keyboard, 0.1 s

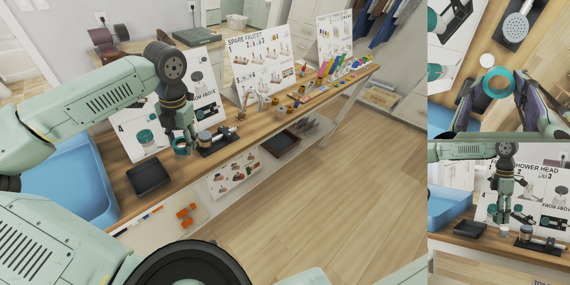R -99 394 366, 1 100 0, 92 0 -40, 56. Camera 1339, 0 73 68, 100 0 0

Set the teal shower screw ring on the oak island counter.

> a5 f14 s5 e3 x10
